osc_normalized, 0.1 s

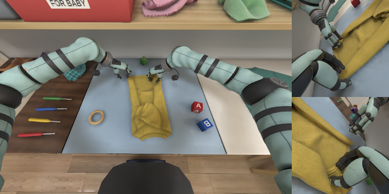R 620 -47 20, 7 0 -100, 24 97 2, 25, tips 13 20 104, 18 58 105, 3 58 105. L 612 121 57, 7 0 -100, -26 97 -2, 24, tips 13 -21 105, 17 -58 106, 4 -58 106. Base. Head 0 40. Camera 231 0 448, 54 0 -84, 0 -100 0

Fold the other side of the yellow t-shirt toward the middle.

[0.000, 0.000, 0.000, 0.000, 0.000, 0.000, 0.39, 0.000, 0.000, 0.000, 0.000, 0.000, 0.000, 0.000, 0.000, 0.000, 0.000, 0.000, 0.000, 0.000, 0.000, 0.000, 0.40, 0.000, 0.000, 0.000, 0.000, 0.000, 0.000, 0.000, 0.000, 0.000, 0.000, 0.000, 0.000, 0.000, 0.000]
